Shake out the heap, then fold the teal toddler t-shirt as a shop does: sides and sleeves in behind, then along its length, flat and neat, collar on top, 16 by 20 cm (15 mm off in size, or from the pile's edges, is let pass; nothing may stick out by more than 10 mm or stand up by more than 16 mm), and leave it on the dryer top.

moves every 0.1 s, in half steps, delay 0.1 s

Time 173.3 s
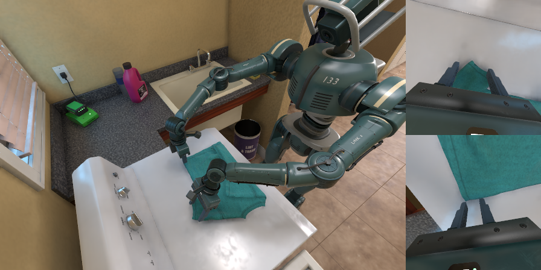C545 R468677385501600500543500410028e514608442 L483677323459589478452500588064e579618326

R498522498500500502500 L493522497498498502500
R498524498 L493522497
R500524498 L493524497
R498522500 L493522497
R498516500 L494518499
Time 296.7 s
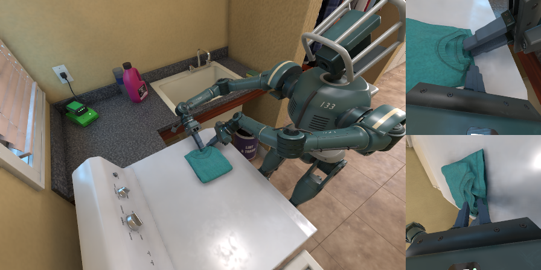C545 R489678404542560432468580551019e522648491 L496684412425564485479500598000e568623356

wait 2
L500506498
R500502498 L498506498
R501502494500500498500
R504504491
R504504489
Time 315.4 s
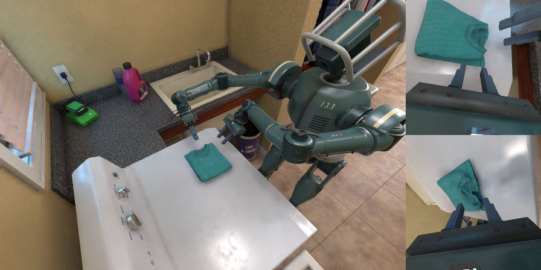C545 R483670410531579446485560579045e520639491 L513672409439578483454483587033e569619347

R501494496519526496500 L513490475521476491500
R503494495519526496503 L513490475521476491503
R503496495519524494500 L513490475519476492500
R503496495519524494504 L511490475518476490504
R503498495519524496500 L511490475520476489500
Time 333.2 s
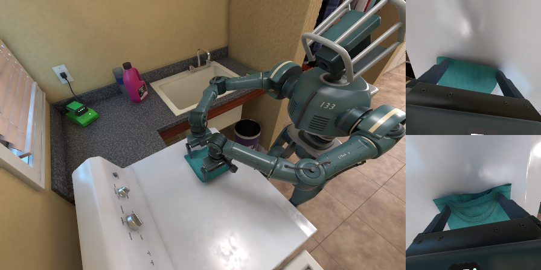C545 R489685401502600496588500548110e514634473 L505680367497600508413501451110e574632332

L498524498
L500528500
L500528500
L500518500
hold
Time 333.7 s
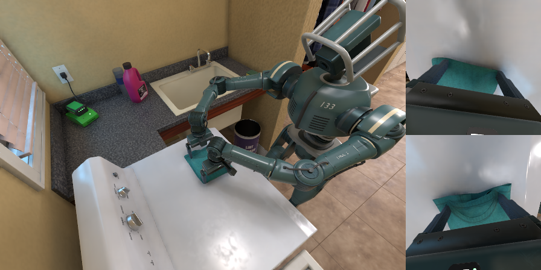C545 R489685401502600496588500548110e514634473 L504684367496600508413500451110e575634332

hold
hold
L502500500
L502488500
L504478501
L507474503
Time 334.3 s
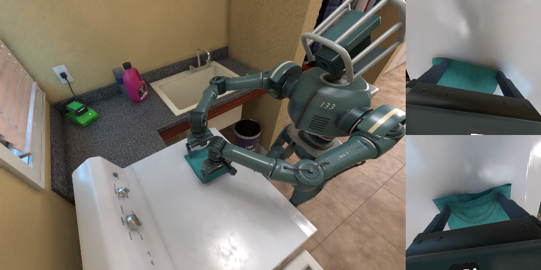C545 R489685401502600496588500548110e514634473 L505682367496600508413501451110e575633331

L512484508
L517496511
L519502512
L516506509
L510514506
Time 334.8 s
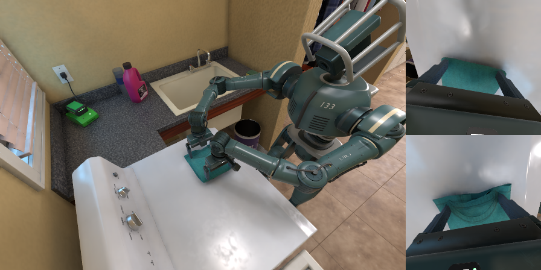C545 R489685401502600496588500548110e514634473 L509680369496600507413501451110e576633328

L503524503
L500528500
L498528500
L500518500
hold
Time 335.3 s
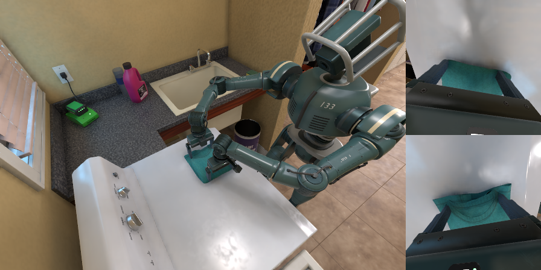C545 R489685401502600496588500548110e514634473 L509684370496600508413500451110e577636328

R498510500
L500510498
L500500498
L500488498
L497478497
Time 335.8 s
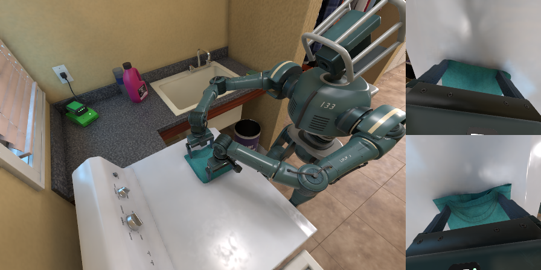C545 R489685401502600496588500548110e514634473 L509683370496600507413500451110e576635328

L497474497500502498490
L495484497500500500490
L495494497500500500470
L493500497
L494500499500500500465
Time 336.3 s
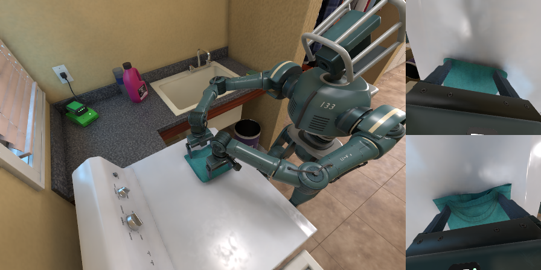C545 R489685401502600496588500548110e514634473 L509679369497600507412501452086e576633329

L493502497
L495502495500500500467
L495502497
L496502499500500500468
L496502499
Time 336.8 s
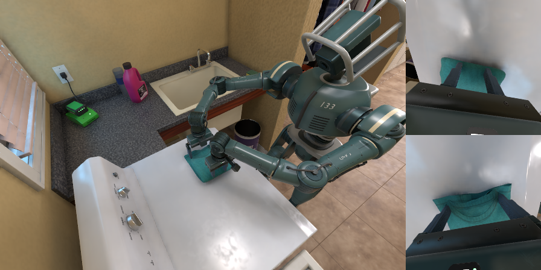C545 R489685401502600496588500548110e514634473 L507680368497600507413501452041e575633329

L495504497
L498514498
L500524500
L500528500
L500528498
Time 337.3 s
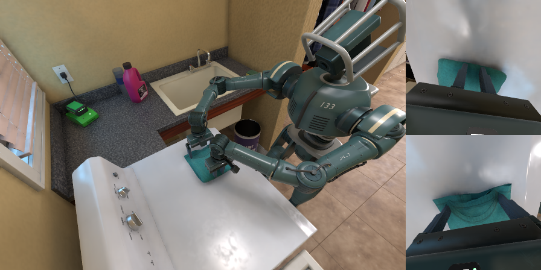C545 R489685401502600496588500548110e514634473 L507684368496600507413500452027e576635330

L500518498
hold
L500512498
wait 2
R498498500
R500492500
R500488500500500498500
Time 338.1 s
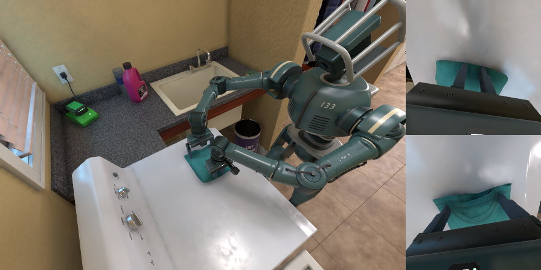C545 R489684401502600496588500548110e514634473 L507685368496600508412500452027e576635329

R498480500500500498490
R500476498498500498490
R503474493495500497490
R504474489491500496495
R505474485488500494488
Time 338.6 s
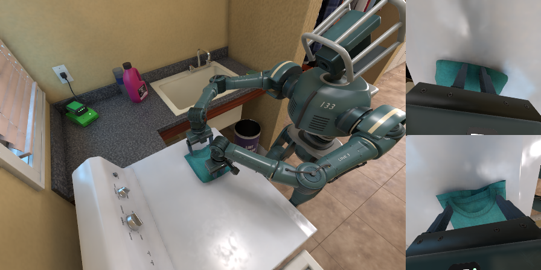C545 R489678400504600493588500548096e514632474 L507685368496600508412500452027e576635329

R509474484488500492500
R509476484486500491493
R507478484486500491500
R506484488488500492500
R503490493
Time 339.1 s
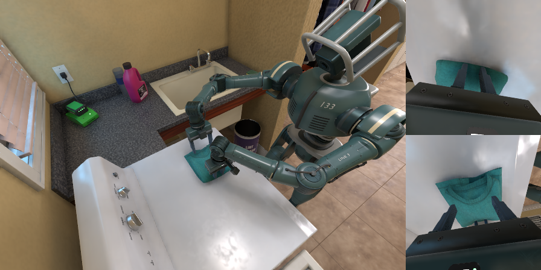C545 R492671396511598481588500548080e514632475 L507685368496600508412500452027e576635329

hold
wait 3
R498502498
R498504498
R498504498
hold
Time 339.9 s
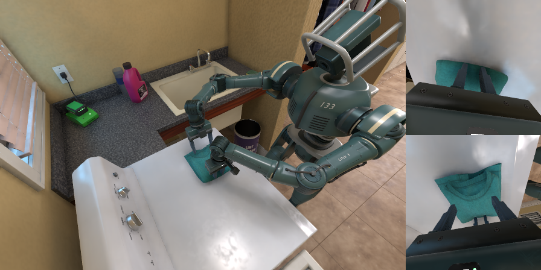C545 R492671395512597479588500548080e514632475 L507685368496600508412500452027e576635329

hold
R503502493495500497491
R507504486488500492483
R508508482484500491500
R510508479484500491486
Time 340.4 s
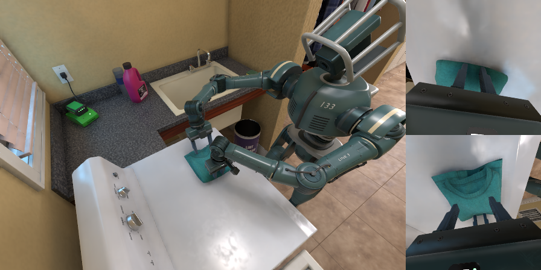C545 R493671393516595472588500548063e514634476 L507685368496600508412500452027e576635329

R511508477484500491500
R513508475484500491491
R513510476483500489500
R512508479483498489492
R508506482484500491500
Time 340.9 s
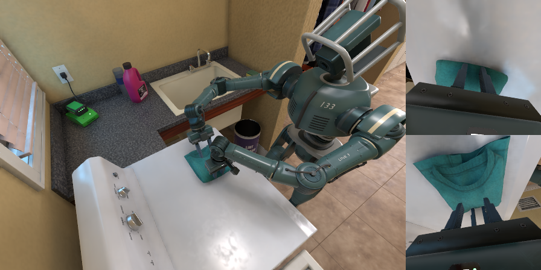C545 R497673387524588458587500549038e515638477 L507685368496600508412500452027e576635329

R507504484486500493500
hold
R499502496498500498500
R500502498
hold
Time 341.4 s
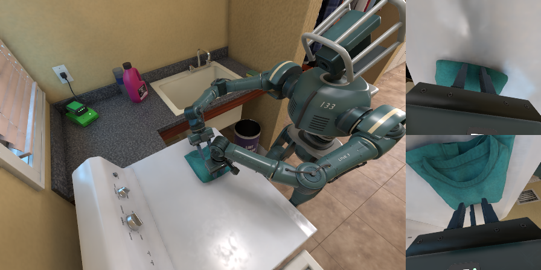C545 R498674385526584452587500549038e516640477 L507685368496600508412500452027e576635329

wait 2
R501510496
R504520491
R507526486
R507526486
R506524488
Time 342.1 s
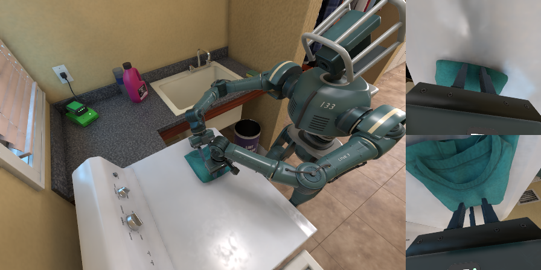C545 R499678383526584452587500549038e516642476 L507685368496600508412500452027e576635329

R503520493
R500514498
R497508503
R494504508
R492504512
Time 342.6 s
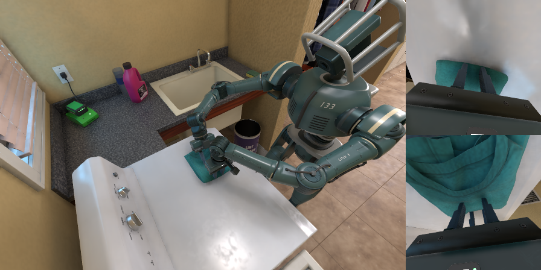C545 R499681382526584452587500549038e516644476 L507685368496600508412500452027e576635329

R491504514
R489502517502500500500
R488502517504500501500
R488502517505500503500
R488504519505500503500
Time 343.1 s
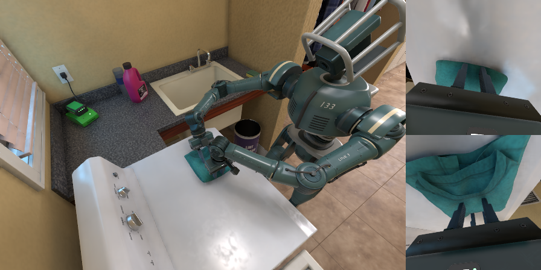C545 R497682386526585454587500549038e517643478 L507685368496600508412500452027e576635329

R488502521507500503500
R486502522507500505500
R486502520509500504500
R488504519509500504500
R489504517509500504500
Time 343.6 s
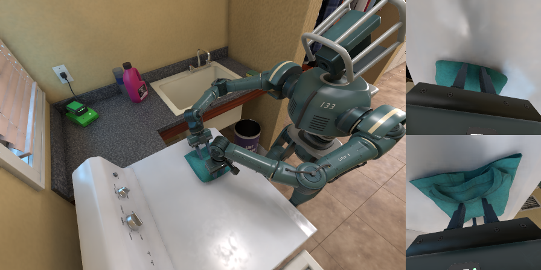C545 R494682392523588459587500549038e517641480 L507685368496600508412500452027e576635329

R489504517509500504500
R489502515510500506500
R488502517512500508500
R489504517514500509500
R489504515516500509500
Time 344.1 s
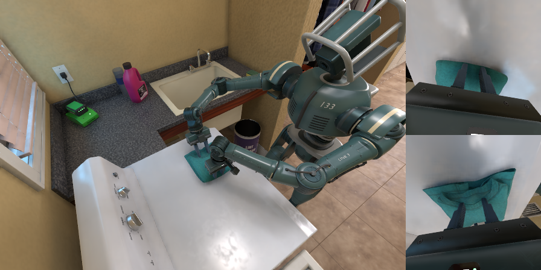C545 R491682397518593468587500548038e516639480 L507685368496600508412500452027e576635329

R491504514516500509500
R491504514516500509500
R491504514516500509500
R491502512516500509500
R492502510514500507500
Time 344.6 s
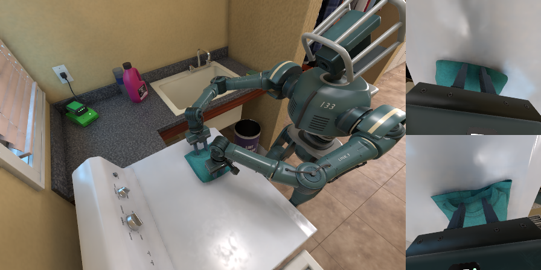C545 R489683401510598483588500548038e515636478 L507685368496600508412500452027e576635329

R495502505507500505500
hold
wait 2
R500502498
R500506498502500500500
R500510498
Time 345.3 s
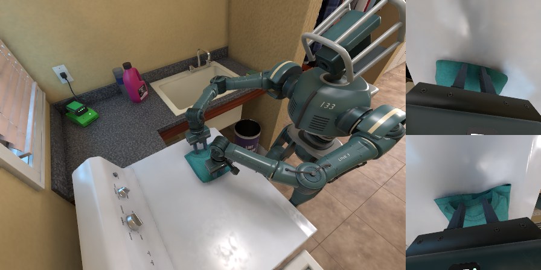C545 R488683402507599487587500548038e515636477 L507685368496600508412500452027e576635329

R500512498
R500512498
R500510498
R500510500
hold
R500512500
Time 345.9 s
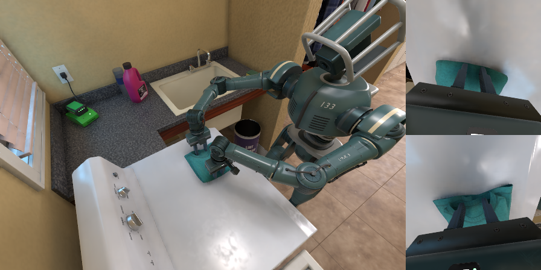C545 R488685401506599488588500548038e515636477 L507685368496600508413500452027e576635329

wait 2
R500504500 L500504498
R500496500 L500496498
R498488500 L500490498
R498480500 L502482500500500498503
R500476502 L502476500
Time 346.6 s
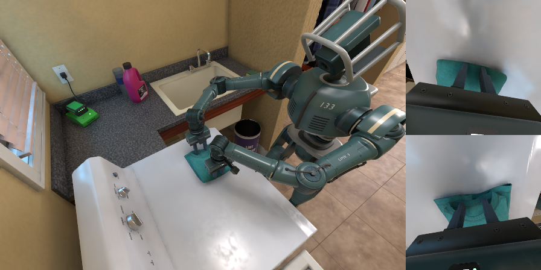C545 R488682401507599488587500549038e515635476 L507682368497600508413501452028e576634329

R500476502500500500510 L500474500500500500512
R498474502 L500472498
R498472502500500500516 L500472498500500500511
R498470502 L500472500
R498470502498500498509 L500470500502500502511
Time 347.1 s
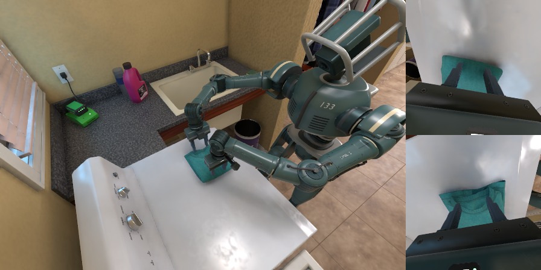C545 R488675402507599488587500549058e514632477 L507675368497600508413501452050e575630329

R497468503 L500468498
R497466505500500500509 L502468498502500502511
R499466504500500500500 L500466500502500502500
R498466502498500498509 L500466498502500502511
R497466503 L500466500504500501500
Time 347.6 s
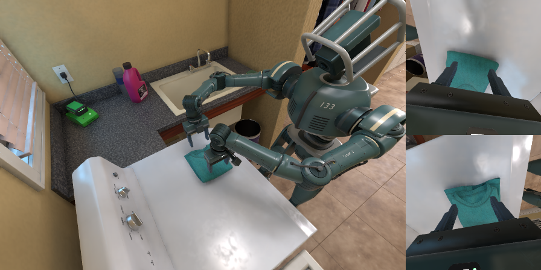C545 R487666403508599486587500549083e514629477 L507666367495599510413501452079e575626328

R497468503500500500509 L502468500504500501511
R499468504500500500500 L502468498502500502500
R499470504498500498509 L500470498502500502511
R499472504 L500472498503500503500
R498474502500502498509 L500474500503500503511
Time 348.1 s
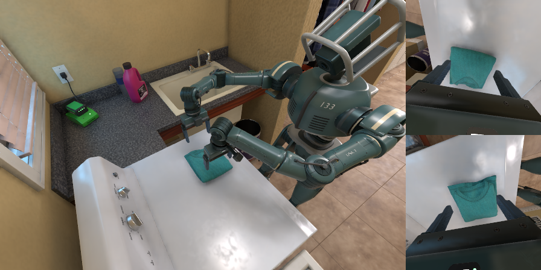C545 R487657404509599485587500549101e514625477 L507657367493599513412501452100e576622327

R498476500 L500478500502500502500
R498480502500500500500 L500482500502500500500
L500490500502500500500
R500498500
hold
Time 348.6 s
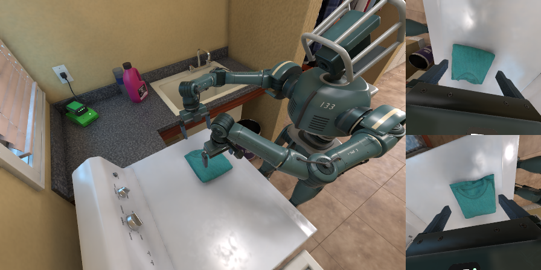C545 R487653404509599485588499548110e514624476 L507653367493599515412501452110e576620327

hold
R501512494 L498512500
R503522487502500502500 L495522503498500498500
R506530480 L491532506496500499500
R507534478503500503497 L489536507496500499500
R509538477505500503500 L489538507496502499500
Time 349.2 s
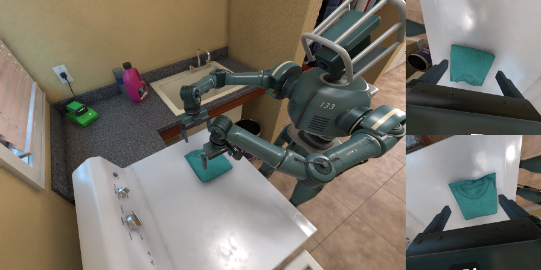C545 R487658401508599487588500548110e513626474 L506659368493599513413501451110e575623329

R511542475505500503497 L489540507495502497500
R508542473505500503500 L489544507495500497500
R508542473 L490544509
R507542478502500502500 L491542506498500500500
R506540482503500503500 L493540506496500499500
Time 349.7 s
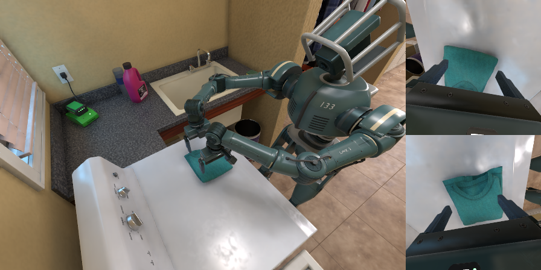C545 R490670395506599490588500548106e513630468 L503670370495599509412500452110e573627334

R505538487502500502497 L493536506
R504536491 L495534503
R501532496 L498532500
R500530498500500502500 L500530500
R500528500 L500528500
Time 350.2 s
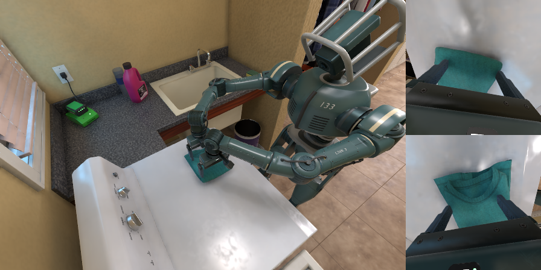C545 R491679392505600492588500548103e513634467 L502679371496600508412500452110e573631336

R500528500 L500526500
R500522502 L500522500
R500516500 L500514500
L502510500
hold
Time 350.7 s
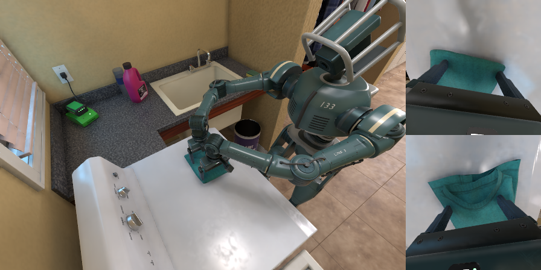C545 R491684392504600492588500548103e514636467 L502684371495600508412500452110e573633336

L500510498
R500506500 L500508498
R500496500 L500498500
R500484500 L500486500
R498472500 L500476500
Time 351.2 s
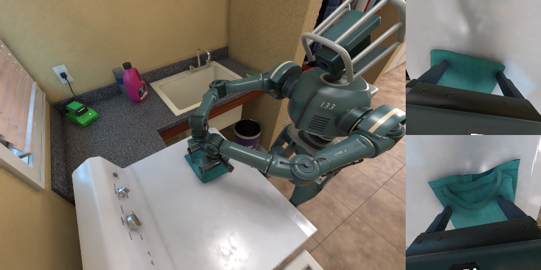C545 R491683392504600492588500548103e513635467 L502683371496600508412500452110e573632336

R498468502500500500497 L502470500
R494478512 L512478506
R488490521500500500495 L521490512
R485496526 L526498517
R485500524 L526500515
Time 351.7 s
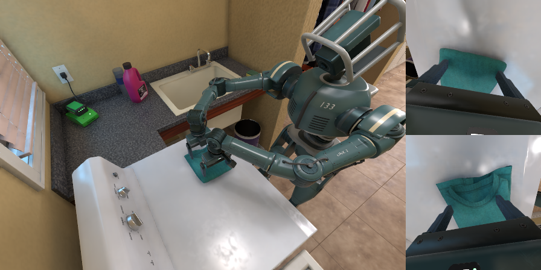C545 R489678396504600492588500548098e513633469 L506678373496600508412500452110e574631332

R491508514 L516506509
R497516505 L506514501
R500524500 L500524500
R500528500 L500528500
R500526500 L500526500
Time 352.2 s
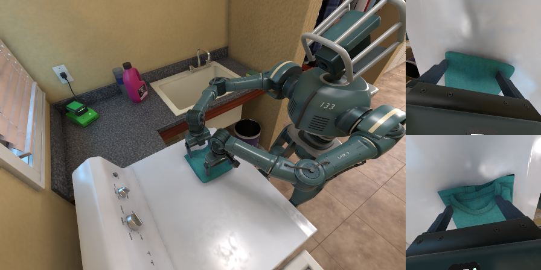C545 R488682397504600492588500548098e514635471 L508682374496600508412500452110e575634331

R500520500 L500518500
R500512500 L500512500
hold
hold
R500506500 L500508500
R500494500 L500498500
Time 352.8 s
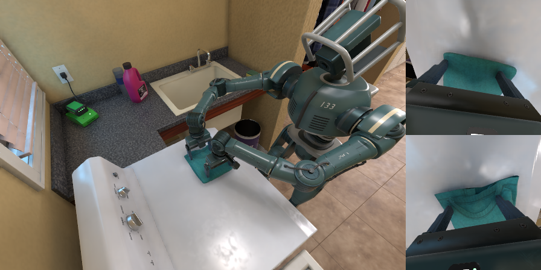C545 R488684397504600492588500548098e514636471 L508684374495600508412499452110e575634331

R500482500 L500484500
R498472500 L500476500
R498468500 L500472500
R500478500 L500480500
hold
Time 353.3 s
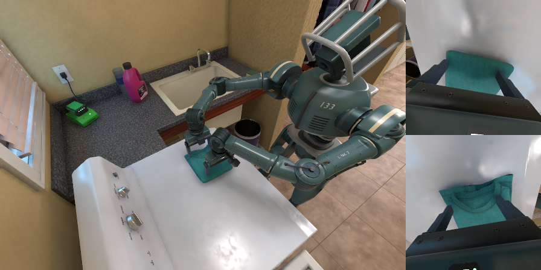C545 R488678398504600492588500548098e514633471 L508678374496600508412500452110e575632331

hold
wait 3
R502500502
hold
hold
hold
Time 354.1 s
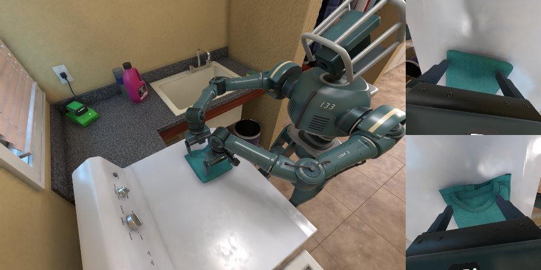C545 R488678398504600492588500548098e514633471 L508678374496600508412500452110e575632331

R500500500500500500486 L500498500500500500484
R504500501500500500472 L498498500500498500468
R509498502 L496498499
R511498504500500500468 L493498497500500500463
R513500503 L493498497
R515500503500500500472 L491498496500500500465
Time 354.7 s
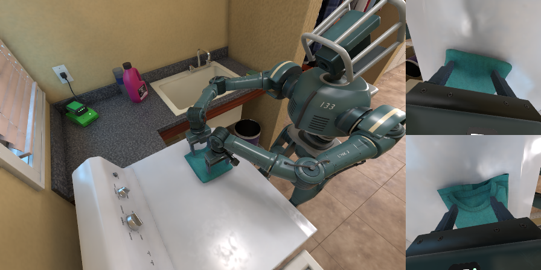C545 R490678398504600492588500548065e514633472 L507678374496600508412500452077e574631332

R513500503 L491500496
R513500503500500500476 L493500497500500500467
R509500504 L494500499
R507500503 L496500499
R502508500 L498506498
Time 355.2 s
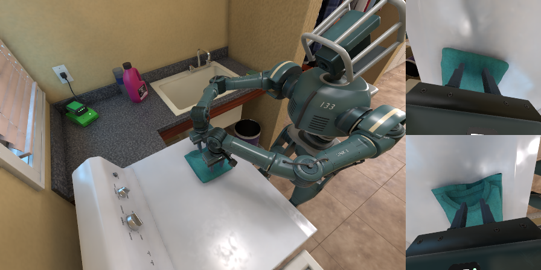C545 R493678399504600492588500548028e514634474 L505678373496600508413500452032e573631334

R502516500 L500514498
R500524500 L500524500
R500528500 L500528500
R500526500 L500526500
R500520500 L500518500
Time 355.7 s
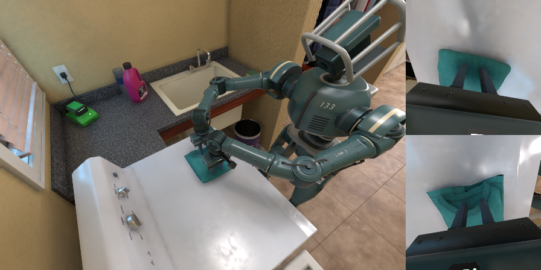C545 R493683399504600492588500548028e514636474 L505683373496600508413500451030e574633334

L502512498
R498506500
hold
hold
R500506500
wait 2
R498498500 L500504498
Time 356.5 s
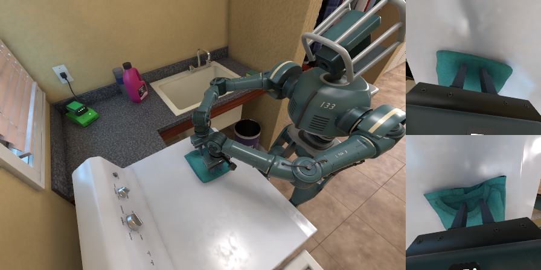C545 R493684399504600492588500548028e515637474 L505684373495600508413500451030e574634334

R498492500500498500500 L500496498
R498484500 L502488498
R500478500500500500503 L502480500
R500474500 L500476500498502498500
R500474500500500500509 L500474500498502498511
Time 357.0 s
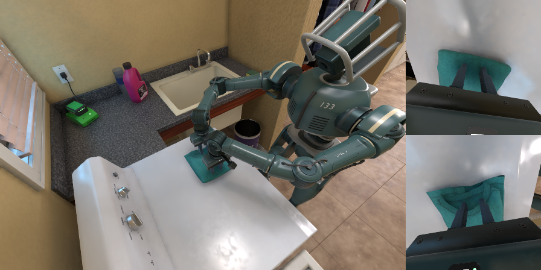C545 R493681399504600492587500549031e514635474 L505680373496600508413500452030e573631334

R498474500 L500474500500500500500
R498474502500500500511e498484500 L502474498502500502521
R497472503500500498500e498482502 L503472495
R493470506498500498511 L503472493502500502512
R491470506 L503470495
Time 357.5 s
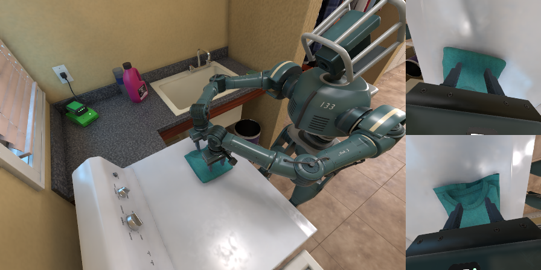C545 R493673400505600492587500549055e514631475 L505673372496600508412500452056e574628332

R491468506498500498511 L503468493502500502510
R492466508 L503468493
R490466509498500498512 L504468491502500502511
R490468509496500499500 L505468493504500501500
R490468509496500499511 L504470491504500501511
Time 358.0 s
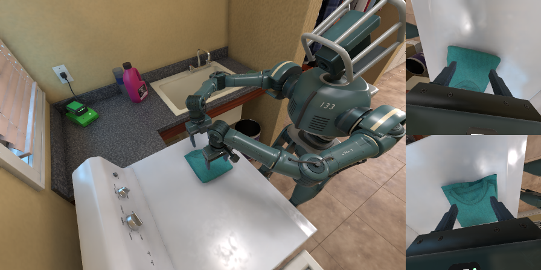C545 R490664402506599489587500549080e514627476 L506664370494599510412500452081e575624330

R489470507498500498500 L504472491502500502500
R491470506497500497511 L504472491502500502510
R493474506 L505474493502500502500
R492476508498500498511 L505476495502500502511
R493478506498500498500 L503480495502500502500
